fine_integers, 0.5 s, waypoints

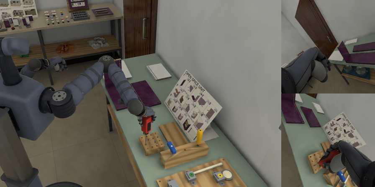R 301 -544 1088, 0 0 -100, 97 -25 0, 27, tips 15 26 124, 23 62 124, 1 74 126, -13 71 121, -28 65 109. L 498 50 1183, 43 -22 -88, -87 14 -47, 0, tips 21 -44 80, 17 -48 124, 6 -43 74, -10 -40 66, -22 -39 60. Base. Camera -646 -841 2086, 74 25 -63, 32 -95 1
30141,-54435,108763,24851,19212,1,2736,1499,2551,12368,2314,6187,12384,98,7388,12563,-1283,7138,12083,-2763,6541,10898,49836,4979,118250,-18151,22136,-6763,0,2112,-4381,8030,1715,-4807,12449,617,-4345,7419,-994,-4023,6626,-2211,-3890,5971,0,0,0

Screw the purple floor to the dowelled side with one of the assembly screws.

30254,-54705,108250,24851,19159,63,1178,1810,6887,10294,1988,4505,11669,483,4889,11528,-1107,5988,11800,-2761,6542,10855,49842,4907,118216,-18216,22158,-6830,0,2112,-4390,8003,1668,-4889,12488,581,-4316,7391,-980,-4001,6679,-2192,-3891,6015,41,-1,3
